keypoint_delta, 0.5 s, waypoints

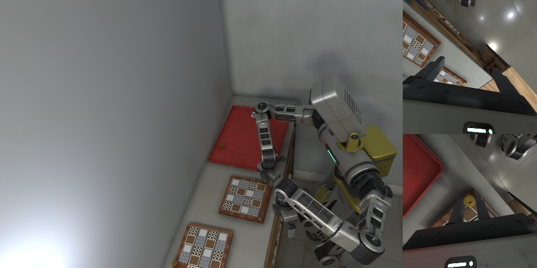R 112 1423 1007, 0 100 0, 64 0 -77, 26. L 126 1169 645, 0 100 0, 19 0 -98, 110. Base. Camera 1466, -12 71 70, 99 16 0

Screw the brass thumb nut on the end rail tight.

R501500500535500484464500516 L500500500 B500500500
